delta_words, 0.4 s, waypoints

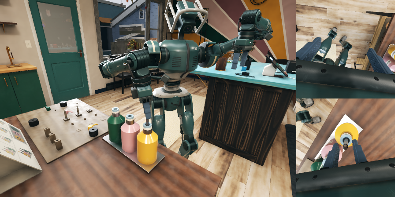R 1 270 501, 16 99 3, 17 0 -98, 32. L 452 113 724, 0 100 0, -73 0 -68, 110. Base. Camera 1307, 1 38 92, 100 -2 0

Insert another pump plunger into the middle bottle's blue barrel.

R left 49 up 70 away 1 cw 8 tipleft 1 L right 0 B500500500
